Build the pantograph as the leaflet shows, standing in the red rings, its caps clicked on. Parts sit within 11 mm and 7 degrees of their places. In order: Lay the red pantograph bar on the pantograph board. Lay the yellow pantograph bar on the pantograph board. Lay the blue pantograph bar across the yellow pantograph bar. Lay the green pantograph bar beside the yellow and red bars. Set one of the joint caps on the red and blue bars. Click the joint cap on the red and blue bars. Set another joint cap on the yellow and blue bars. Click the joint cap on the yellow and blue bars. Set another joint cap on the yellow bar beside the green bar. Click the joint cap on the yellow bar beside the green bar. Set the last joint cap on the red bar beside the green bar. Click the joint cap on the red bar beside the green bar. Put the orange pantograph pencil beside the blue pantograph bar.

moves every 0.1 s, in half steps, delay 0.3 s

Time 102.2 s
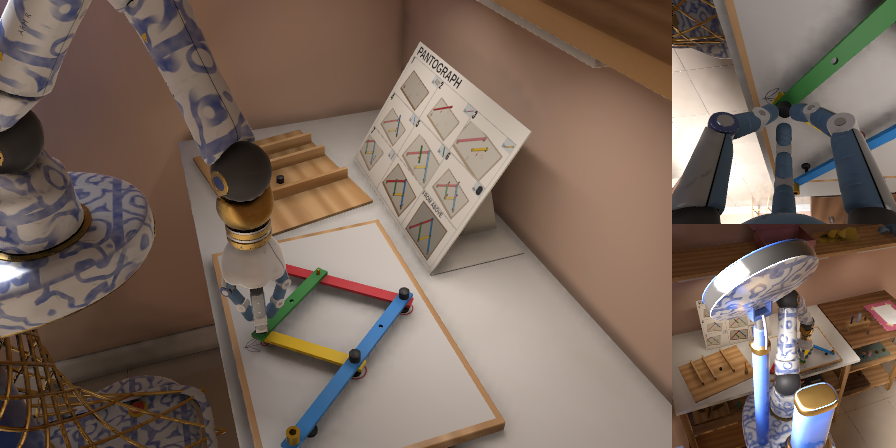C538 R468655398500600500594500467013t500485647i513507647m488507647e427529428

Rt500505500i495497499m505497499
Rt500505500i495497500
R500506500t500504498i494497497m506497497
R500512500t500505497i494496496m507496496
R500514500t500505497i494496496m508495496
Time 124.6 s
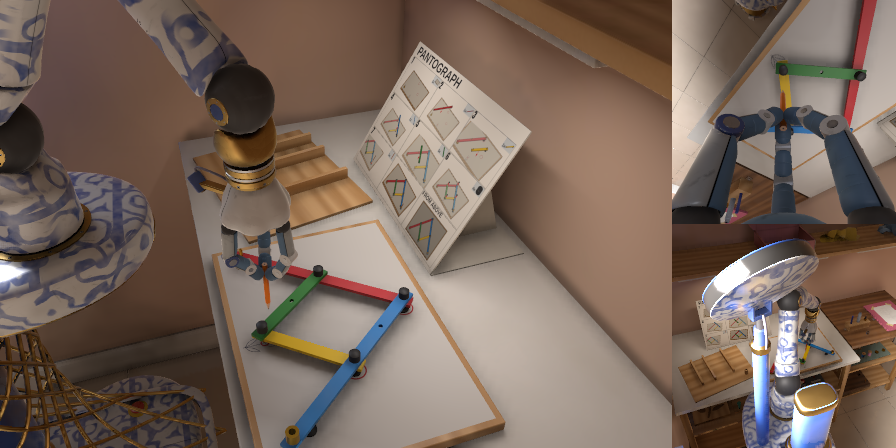C538 R473628392501600504584497555003t500491646i507504646m490504646e414521429

R519508400499464498500
R518512406499466498500
R515516417499470496500e528538451
R509518442499480496500i494498497m507496495
R506518467499488498500
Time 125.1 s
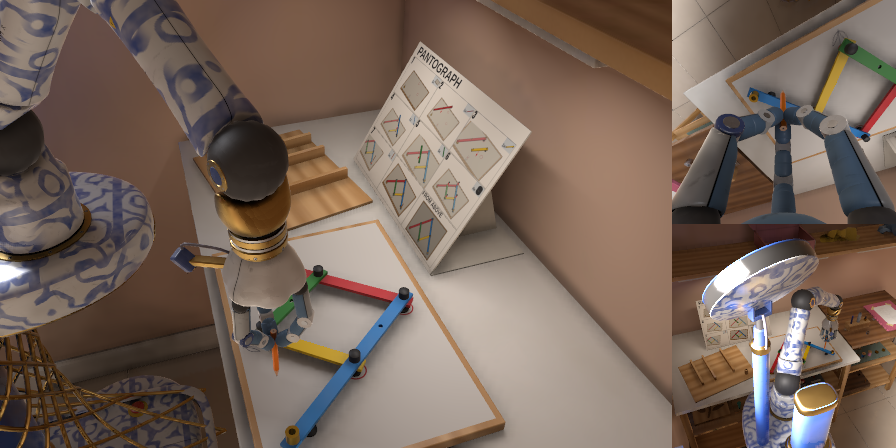C538 R478630364500600505560496580003t500491646i507504646m490504646e426530413

R503512487
hold
hold
hold
R508506500496500501500
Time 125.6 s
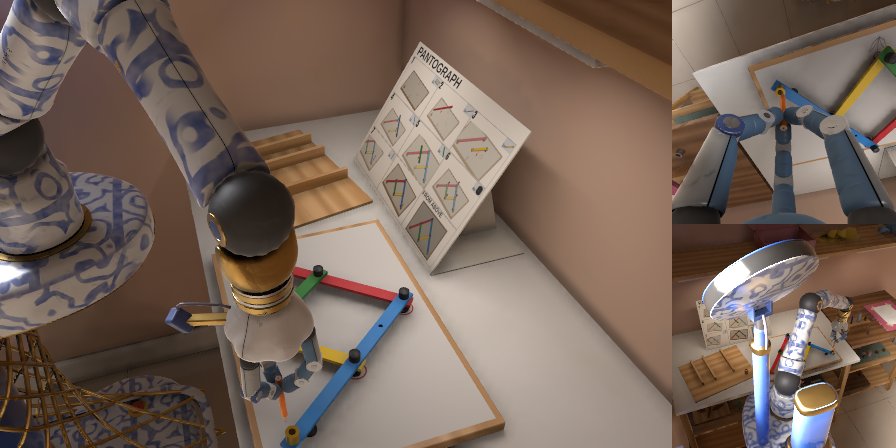C538 R480635353501600505548495588003t500491646i507504646m491505645e431537404

R514514498493500504500
R510518499
R504518499
R500516500498500501500
R500518500
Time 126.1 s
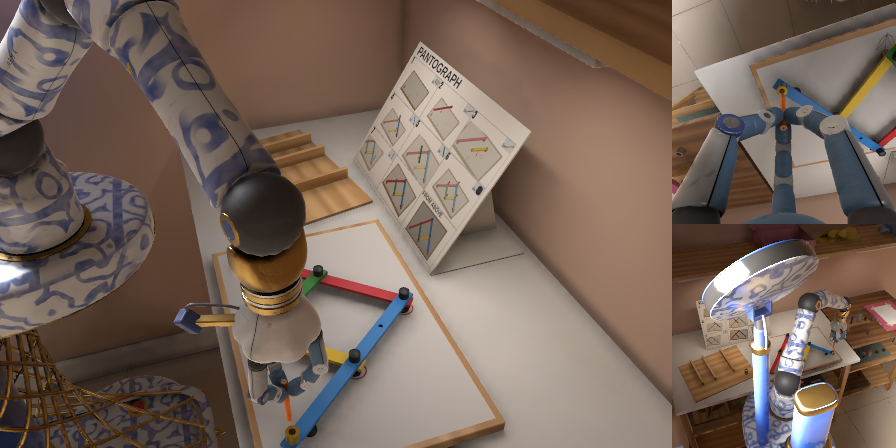C538 R482637353499600502548499588003t500491646i507504646m491505645e433539405

R500524500
R500530500
R500532500
R500530500
R500524500
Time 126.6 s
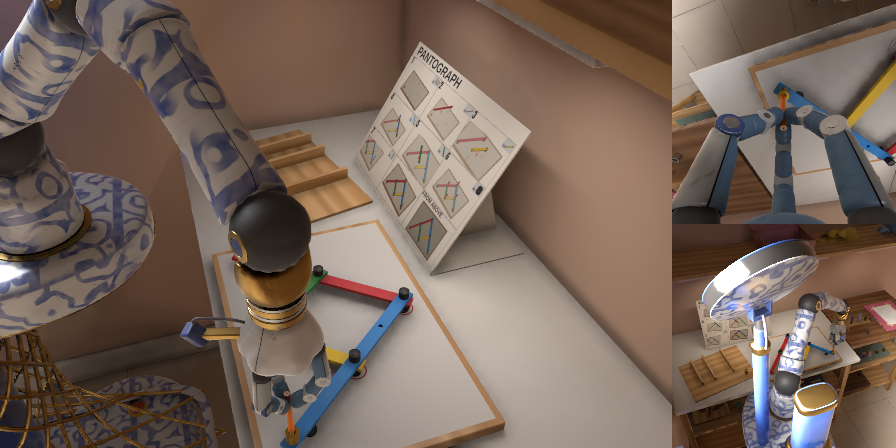C538 R482642352499600501548499588003t500491646i507504646m491505645e434540404

R498518501m506496497
hold
hold
hold
Rt500503499i497499499m504498499
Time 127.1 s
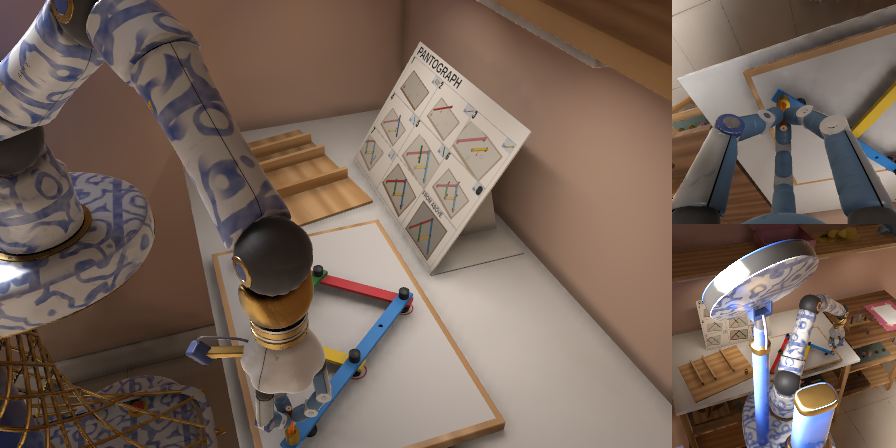C538 R482649353499600501548499588003t500491646i507504646m490505646e436543403

Rt500499500i500499500m501500500
Ri501500500m499500500
Rt500498499i501501499m498500499
Rt500498499i502502499m498501499
Rt500497500i502502500m497502500
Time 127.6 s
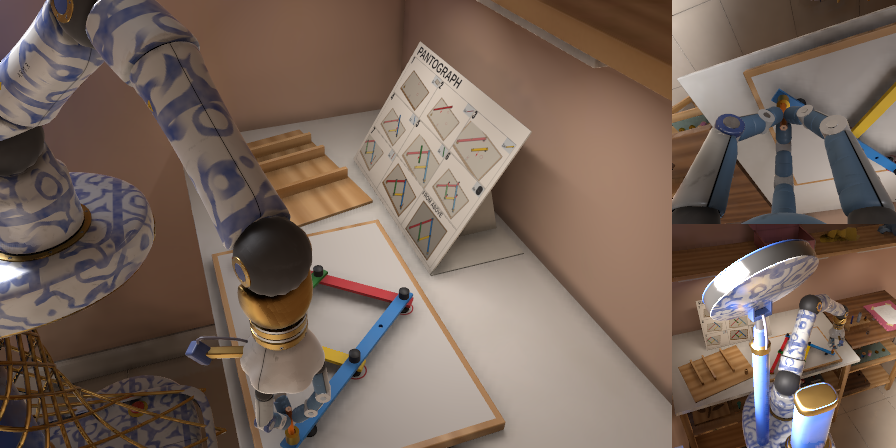C538 R482649353499600501548499588005t500489646i508504646m490505646e436543403

Rt500495501i506503501m496503501
Rt500495501i505503501
hold
Ri502502500
R500490500t500495500i505503500m496503500
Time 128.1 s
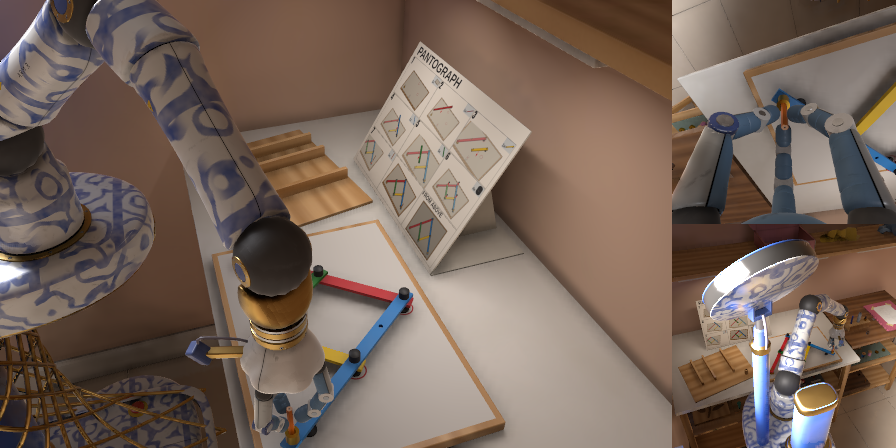C538 R482649353499600501548499588014t500485646i512507646m486507646e436543403

R500472500t500489500i510506500m491506500
R499454502t500485500i514508500m487508500
R495444503t500484500i514508500m486508500
R484440510
R469446523
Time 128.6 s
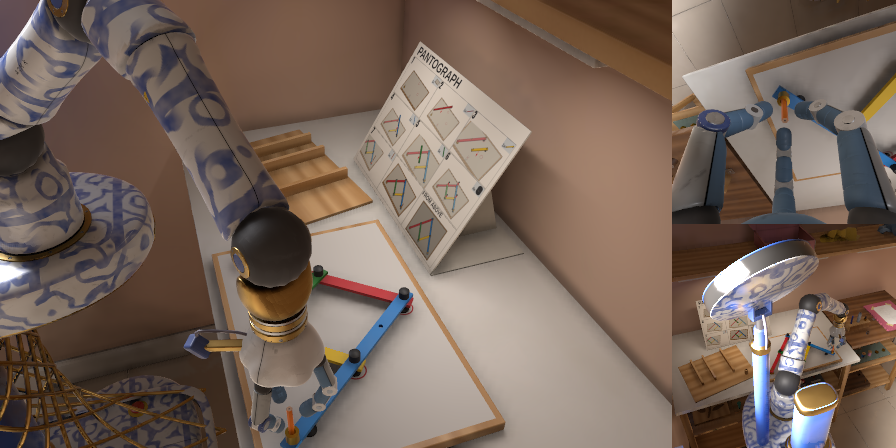C538 R482643353499600501548499588038t500473646i523513646m477513646e434541404

R457456534500500500500
R452466538
R455474533500500500500
R465482526500500500500
R479490516
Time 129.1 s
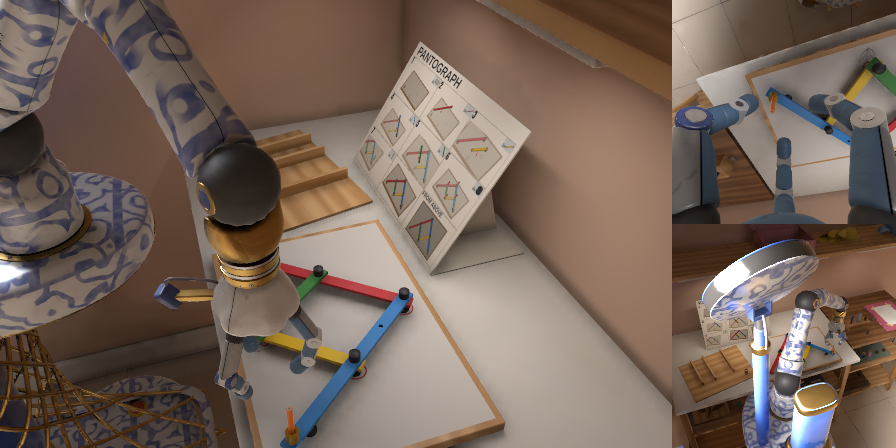C538 R473630359500600500548500588059t500462646i532519646m468519646e424529411

hold
R498500501
hold
hold
hold
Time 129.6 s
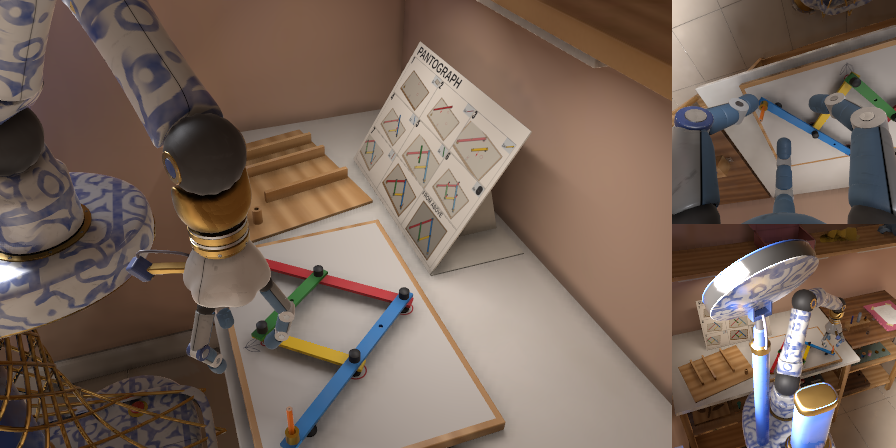C538 R468628363500600500548500588059t500462646i532519646m468519646e419525414

hold
hold
hold
hold
hold
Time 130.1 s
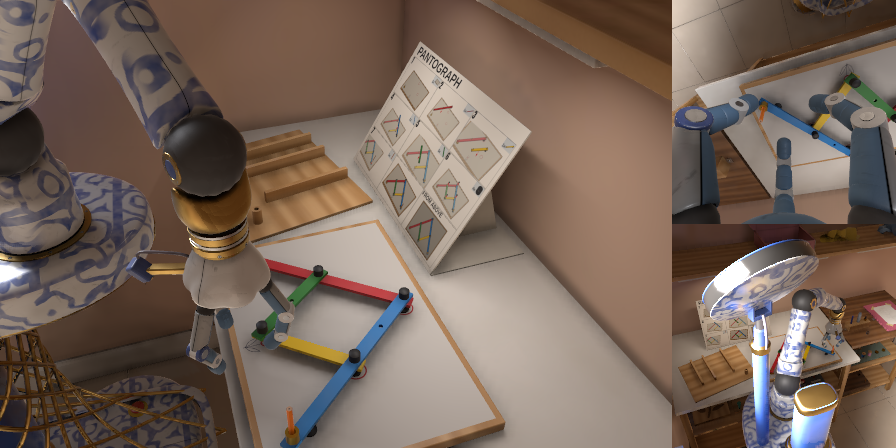C538 R468628363500600500548500588059t500462646i532519646m468519646e419525414

hold
hold
hold
hold
hold
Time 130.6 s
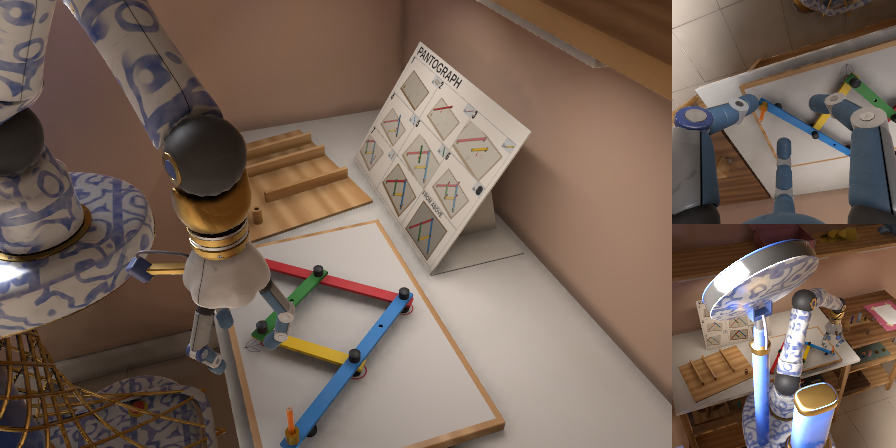C538 R468628363500600500548500588059t500462646i532519646m468519646e419525414

done
